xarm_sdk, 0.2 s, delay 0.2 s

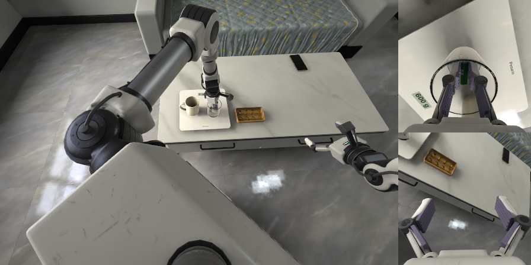R 572 -116 826, 56 56 -61, 83 -36 43, 96. L 560 329 555, 6 -16 -99, -94 -33 0, 13. Camera 102 42 1338, 32 29 -90, 67 -75 0
right.set_servo_cartesian([572.1, -115.9, 826.5, 144.7, -41.9, 91.6])
right.set_gripper_position(850)
left.set_servo_cartesian([559.6, 329.2, 555.1, -179.9, -9.8, -70.9])
left.set_gripper_position(114)

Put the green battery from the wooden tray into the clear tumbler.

right.set_servo_cartesian([572.1, -115.8, 826.5, 144.6, -42.0, 91.7])
left.set_servo_cartesian([559.7, 329.1, 553.4, -179.8, -9.8, -70.9])
left.set_gripper_position(0)
